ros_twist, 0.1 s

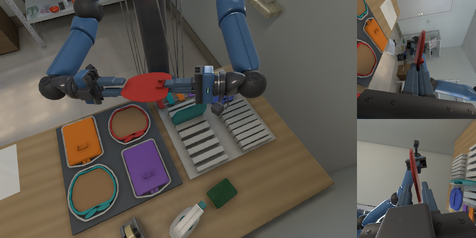R 513 -202 301, 35 93 11, 33 -1 -94, 24. L 563 -70 316, -35 -93 -11, -34 1 94, 5. Base. Camera 901 -142 741, -47 14 -87, 29 96 0

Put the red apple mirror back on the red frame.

right_twist: {linear: {x: 0.011, y: 0.028, z: 0.002}, angular: {x: 0.00, y: 0.00, z: 0.00}}
right_gripper: {position: 0.024}
left_twist: {linear: {x: 0.000, y: 0.000, z: 0.000}, angular: {x: 0.00, y: 0.00, z: 0.00}}
left_gripper: {position: 0.000}
cmd_vel: {linear: {x: 0.000, y: 0.000}, angular: {z: 0.00}}
